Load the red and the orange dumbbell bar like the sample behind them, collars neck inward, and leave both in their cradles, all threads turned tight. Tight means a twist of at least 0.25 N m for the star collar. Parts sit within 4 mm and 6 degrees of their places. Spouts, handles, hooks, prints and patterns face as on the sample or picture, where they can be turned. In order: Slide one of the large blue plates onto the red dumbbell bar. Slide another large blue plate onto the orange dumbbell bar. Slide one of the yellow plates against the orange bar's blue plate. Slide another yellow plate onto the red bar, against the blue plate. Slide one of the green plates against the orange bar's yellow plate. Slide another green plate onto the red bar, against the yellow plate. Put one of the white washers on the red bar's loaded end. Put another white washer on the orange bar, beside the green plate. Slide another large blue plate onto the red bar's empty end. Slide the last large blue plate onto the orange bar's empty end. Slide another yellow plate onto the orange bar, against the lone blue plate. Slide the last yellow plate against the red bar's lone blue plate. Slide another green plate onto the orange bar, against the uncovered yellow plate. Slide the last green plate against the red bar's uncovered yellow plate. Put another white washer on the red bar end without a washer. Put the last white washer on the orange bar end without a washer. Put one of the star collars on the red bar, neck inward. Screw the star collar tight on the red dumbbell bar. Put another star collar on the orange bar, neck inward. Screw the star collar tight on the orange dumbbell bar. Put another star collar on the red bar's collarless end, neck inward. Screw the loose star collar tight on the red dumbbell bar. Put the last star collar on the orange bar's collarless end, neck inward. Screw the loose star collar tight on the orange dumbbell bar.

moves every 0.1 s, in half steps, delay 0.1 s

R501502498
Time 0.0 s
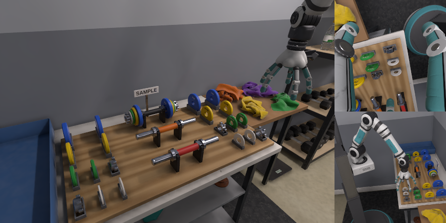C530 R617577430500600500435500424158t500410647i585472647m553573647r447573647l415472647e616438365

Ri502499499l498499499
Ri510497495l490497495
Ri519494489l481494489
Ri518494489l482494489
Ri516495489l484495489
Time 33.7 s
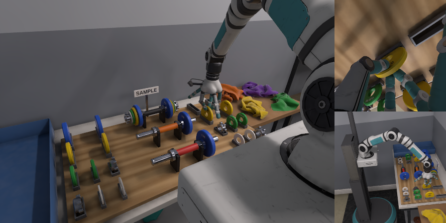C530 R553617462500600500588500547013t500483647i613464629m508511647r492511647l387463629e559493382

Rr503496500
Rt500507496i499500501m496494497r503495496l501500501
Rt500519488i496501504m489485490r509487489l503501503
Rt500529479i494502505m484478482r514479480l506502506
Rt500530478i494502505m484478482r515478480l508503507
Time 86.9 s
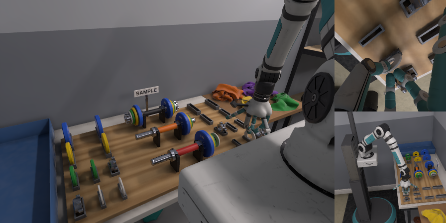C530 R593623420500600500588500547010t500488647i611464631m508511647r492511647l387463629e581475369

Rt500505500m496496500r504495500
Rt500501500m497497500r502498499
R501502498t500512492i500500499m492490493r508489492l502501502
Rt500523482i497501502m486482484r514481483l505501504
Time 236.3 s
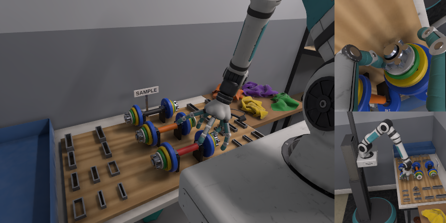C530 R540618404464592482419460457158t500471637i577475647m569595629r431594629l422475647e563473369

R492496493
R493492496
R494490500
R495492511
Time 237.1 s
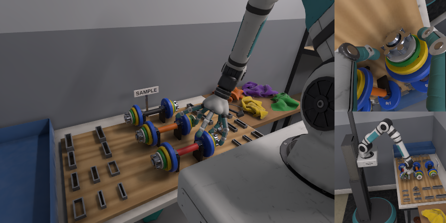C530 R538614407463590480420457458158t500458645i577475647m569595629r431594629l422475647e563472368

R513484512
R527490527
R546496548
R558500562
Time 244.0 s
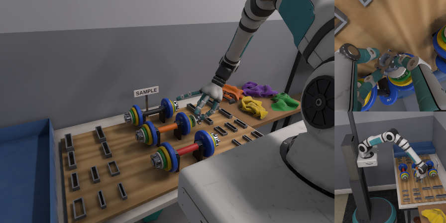C530 R538614440453585476425448460158t500457647i522495650m569595629r431594629l478494650e566492382

R490500493502500501500
R493500496
R494500494
R495500496496500499500
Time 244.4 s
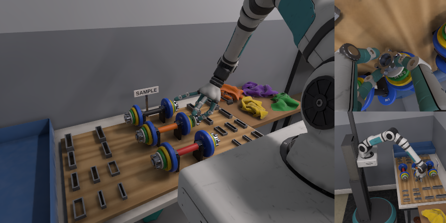C530 R536614438453585477425448459158t500457647i522494650m569595629r431594629l478494650e565490381

R496500501490500497500
R495502503483500493500
R492502506477500487500
R491502508473500485500
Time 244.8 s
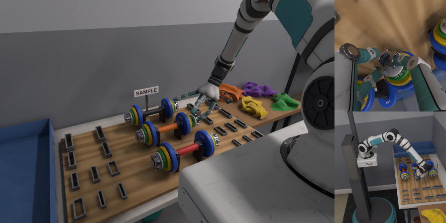C530 R535614439457585469423448464158t500457647i522493650m569595629r431594629l478493650e564493383

R494504506473500485500
R501504504482500490500
R505502504
R508500502
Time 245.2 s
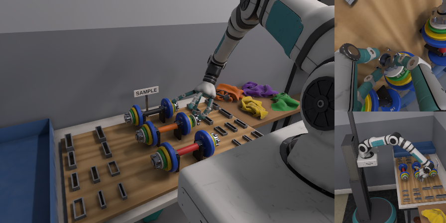C530 R535615440464582456418449472158t500457647i523494650m569595629r431594629l479494650e561503386

R510500503
hold
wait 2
Ri509497500l491497500
Ri518494505l482494505
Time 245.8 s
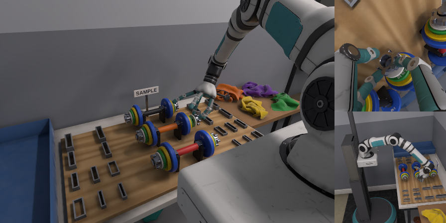C530 R536615440464582456418449472158t500457647i522496650m569595629r431594629l478496650e561503387

Ri518494504l482494504
Ri518493503l482493503
Ri516493501l484493501
R501502498i513493500l487494500
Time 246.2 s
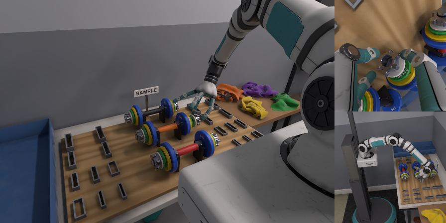C530 R536615441464582456418449472158t500457647i539490654m569595629r431594629l461490654e562503387

Ri512494499l488494499
Ri510495498l490495498
Ri511496498l490496498
Ri512496497l489496498
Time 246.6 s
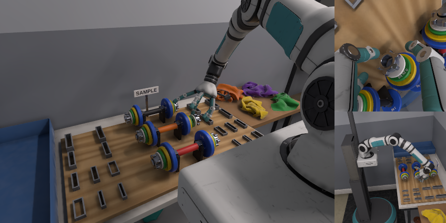C530 R536615441464582456418449472158t500457647i554483653m569595629r431594629l446483653e562504387

Rt500501500i512496497l488496497
Ri512496497l488496497
R499500497504500501500t500502499i513496496l488496496
R493500496526498504500t500502499i510497497l489496496
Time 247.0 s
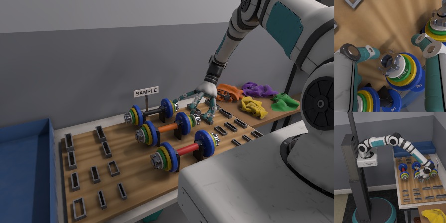C530 R536615441464582456418449472158t500457647i567478650m569595629r431594629l433478650e562504387

R487498494549498505500t500502499
R480496496545498503500t500502499i503499499
R472494508521498500500
R466494517504500499500
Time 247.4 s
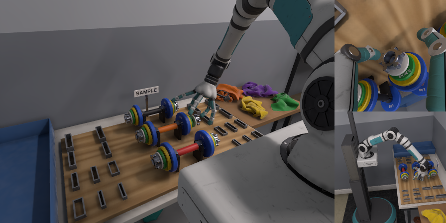C530 R534614441462590478420456459158t500460645i577475647m569595629r431594629l423475647e561490381

R465496512
R469498499
R476498490
R488500486
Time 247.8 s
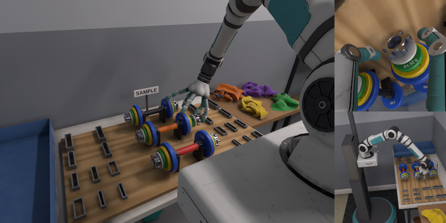C530 R526614443463591480420458458158t500460645i577475647m569595629r431594629l422475647e557490381

R499504483
R504504487
R502502492
R501502496
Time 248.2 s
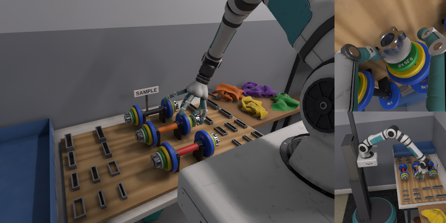C530 R525614441462591480420458458158t500460645i577475647m569595629r431594629l422475647e556488380

Rt500503498
Rt500504496
R501510498t500499500
R502526501t500499500
R507538492t500499500
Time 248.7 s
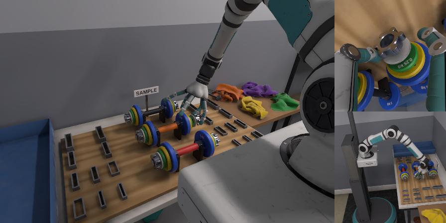C530 R525615440462590480420457458158t500463642i577475647m569595629r431594629l422475647e556489380

R515540471
R524528451
R531506434
R529476440
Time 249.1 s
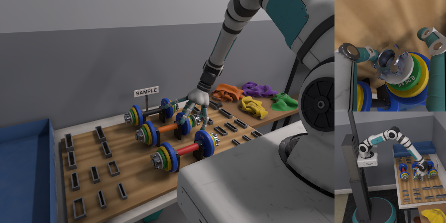C530 R527622436462590480420457457158t500458644i577475647m569595629r431594629l422475646e557491381

R518452464
R499448496
R484456524t500502500
R474474542t500501500
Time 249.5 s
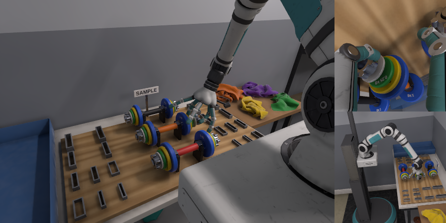C530 R531614428462590480420457458158t500460643i577475647m569595629r431594629l422475646e559481376

R466496554
R471526547
R480546530
R496554501t500498501
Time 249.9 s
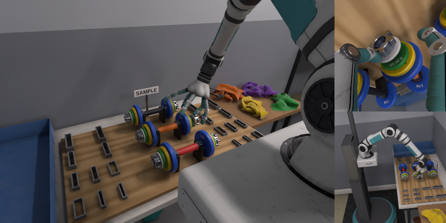C530 R525612438463591480420458458158t500464642i577475647m569595629r431594629l422475646e556486378

R510548474
R524532449
R530506436
R529476442
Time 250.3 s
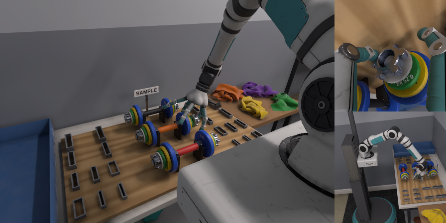C530 R526622436462591480420458457158t500458644i577475647m569595629r431594629l422475646e556490381

R518452464t500504499
R500448494
R485456522
R474474542
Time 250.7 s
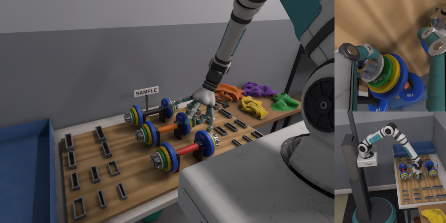C530 R529614428462590480420457458158t500457645i577475647m569595629r431594629l422475646e558481375

R467494559
R467526553
R478548531t500498501
R496554501t500497501
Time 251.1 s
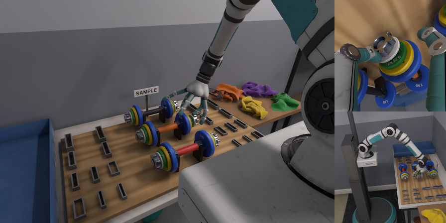C530 R523612438463591480419458458158t500463642i577475647m569595629r431594629l422475646e555486378

R513548473
R524532449
R530506436
R528476444
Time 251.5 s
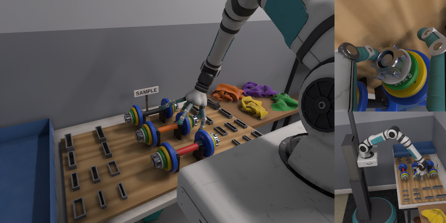C530 R524622435462590480420457457158t500457644i577475647m569595629r431594629l422475646e555490380

R518454464
R500450494
R485456522
R474474542
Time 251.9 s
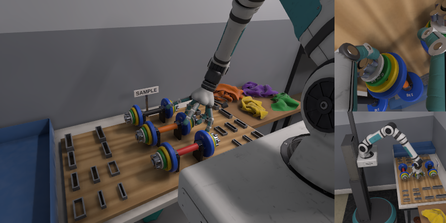C530 R528614427462590480420457458158t500457644i577475647m569595629r431594629l422475646e558481375

R468498557t500501500
R470526549
R480548530
R496554501
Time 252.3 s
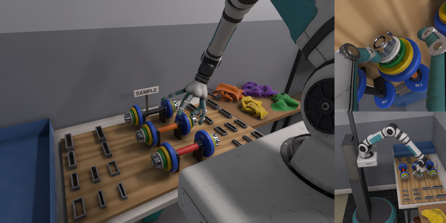C530 R522612437463591480420458458158t500463642i577475647m569595629r431594629l422475646e555486378

R513548473
R524532449t500498501
R530508436
R528478444
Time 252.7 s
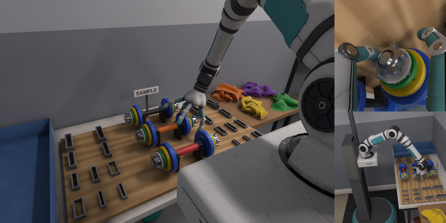C530 R523622434462590480420457457158t500456645i577475647m569595629r431594629l422475646e555489380

R518456464
R500450494
R485456522t500502499
R476470537
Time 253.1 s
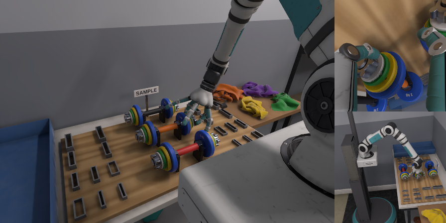C530 R527614426462590480420457458158t500458644i577475647m569595629r431594629l422475646e557480375

R477488539
R483502526
hold
Rt500499501
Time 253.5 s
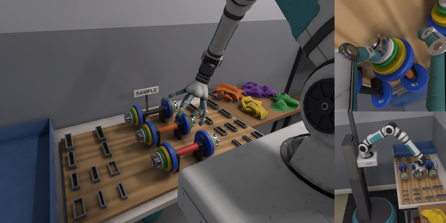C530 R523610433463591480420458458158t500460643i577475647m569595629r431594629l422475646e555482375

hold
R501504498
R499506504t500499500
R495510511
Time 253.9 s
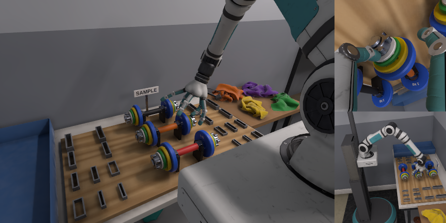C530 R522610434463591480420458458158t500461643i577475647m569595629r431594629l422475646e555482376

R491516514
R491522514
R493526510
R496528505
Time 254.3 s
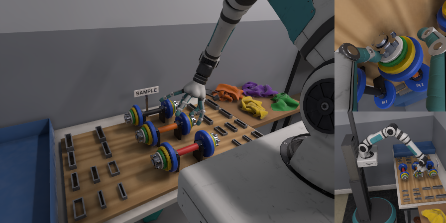C530 R521613437463591480420458458158t500462642i577475647m569595629r431594629l422475646e554485378

R499530502
R501528498
R501528496
R499528496
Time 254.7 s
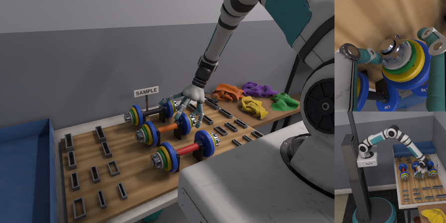C530 R521617438463591481420458458158t500466640i577475647m569595629r431594629l422475646e554489380

R498526493
R496524492
hold
hold
